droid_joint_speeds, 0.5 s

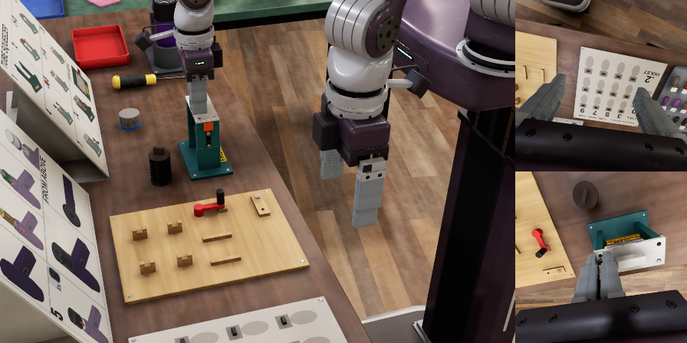R joints -9 39 24 94 0 22 -169, 450 -130 141, 0 0 -100, -5 -100 0, 8. L joints 26 12 28 110 0 30 -26, 357 331 250, 0 0 -100, 0 100 0, 94. Torso joints 873. Base. Camera 664 967 767, -23 -79 -57, -96 29 0

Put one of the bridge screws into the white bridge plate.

[0.00, 0.03, 0.00, -0.02, 0.00, -0.01, 0.00, 1.00, 0.00, 0.00, 0.00, 0.00, 0.00, 0.00, 0.00, 0.00, 0.000, 0.000, 0.000, 0.000]
